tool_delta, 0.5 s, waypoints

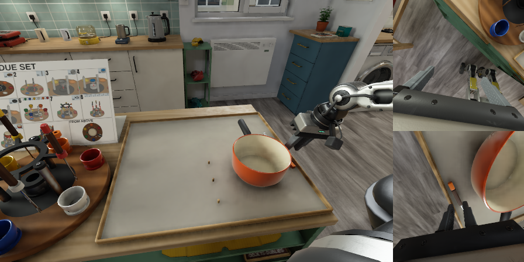R 305 387 432, -21 95 24, -98 -19 -8, 21. L -436 224 -33, 0 100 0, 82 0 57, 110. Base. Head -34 37. Camera 455, 0 61 80, 100 0 0

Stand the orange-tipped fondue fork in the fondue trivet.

R499500546500500501500 L500500500 B500500500
